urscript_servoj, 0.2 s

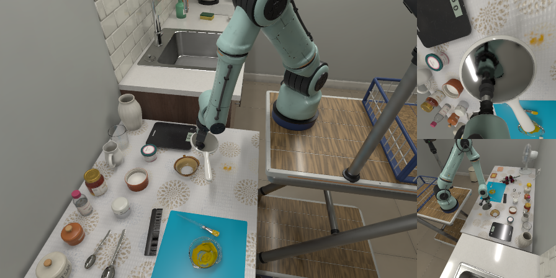R joints -50 39 -14 137 20 -5 -69, 616 91 167, 25 -3 -97, -97 2 -25, 0. Camera 468 782 879, 11 -71 -70, -99 -16 0
servoj([-0.8754, 0.6737, -0.2440, 2.3835, 0.3524, -0.0816, -1.2019])
rq_move(255)

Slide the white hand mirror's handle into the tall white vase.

servoj([-0.9515, 0.6119, -0.3861, 2.3959, 0.2808, -0.0975, -1.2744])
